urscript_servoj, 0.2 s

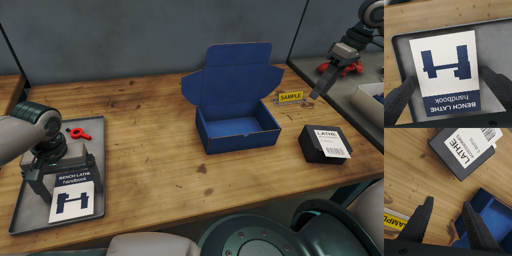R joints 77 48 -61 105 93 -101 30, 588 -247 172, 0 20 -98, -44 88 18, 52. L joints 83 85 -96 115 83 -78 34, 442 529 18, 1 0 -100, -6 100 0, 120. Torso joints 626. Base. Camera 33 315 612, 70 -18 -69, -20 -98 5
servoj([1.3509, 0.8349, -1.0689, 1.8365, 1.6282, -1.7655, 0.5289]) # right
rq_move(151) # right
servoj([1.4467, 1.4911, -1.6756, 2.0044, 1.4568, -1.3612, 0.5861]) # left
rq_move(16) # left
set_torso([0.626])
set_base([0.000, 0.000, 0.0000])

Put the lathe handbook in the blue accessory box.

servoj([1.4464, 1.4909, -1.6756, 2.0028, 1.4583, -1.3613, 0.5844]) # left
rq_move(58) # left
set_base([0.000, 0.000, -0.0002])
